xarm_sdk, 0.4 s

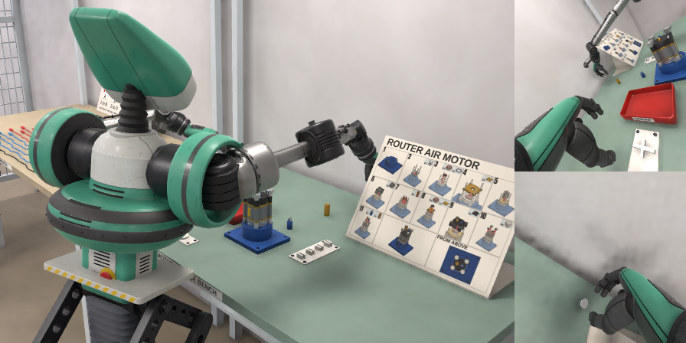R 723 -349 65, -11 -18 -98, 88 -48 -2, 35, tips 15 22 124, 24 71 126, 6 71 126, -10 40 66, -21 39 59. L 567 144 121, 15 -31 -94, -37 87 -34, 68, tips 15 -5 125, 24 -88 125, 6 -88 125, -10 -40 66, -22 -39 60. Base. Camera -861 -849 722, 81 48 -34, 51 -86 1
right.set_servo_cartesian([723.5, -349.4, 65.0, -179.1, 12.1, 61.7])
right.set_gripper_position(308)
right.move_thumb(14.7, 21.6, 124.3)
right.move_index(24.1, 71.3, 125.7)
right.move_middle(5.9, 71.5, 125.6)
right.move_ring(-9.6, 39.8, 65.8)
right.move_little(-21.2, 39.2, 59.4)
left.set_servo_cartesian([567.3, 144.0, 121.2, -160.0, 0.8, -156.8])
left.set_gripper_position(602)
left.move_thumb(14.6, -5.2, 124.6)
left.move_index(24.2, -88.2, 125.4)
left.move_middle(6.1, -88.2, 125.5)
left.move_ring(-9.9, -40.2, 65.9)
left.move_little(-21.6, -39.0, 59.8)
base.move(0.0, 0.0, 0.0)

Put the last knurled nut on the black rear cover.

right.set_servo_cartesian([725.5, -348.7, 55.0, -179.7, 11.8, 62.1])
right.set_gripper_position(304)
right.move_thumb(15.4, 22.0, 125.0)
right.move_ring(-9.6, 40.2, 65.4)
right.move_little(-20.9, 39.3, 59.0)
left.set_servo_cartesian([567.1, 144.1, 121.2, -159.9, 0.8, -156.8])
left.set_gripper_position(603)
left.move_thumb(14.7, -4.4, 124.6)
left.move_index(24.2, -88.3, 125.4)
left.move_middle(6.1, -88.4, 125.5)
left.move_ring(-9.9, -40.2, 66.0)
left.move_little(-21.4, -39.0, 59.8)
base.move(0.1, 0.1, 0.0)
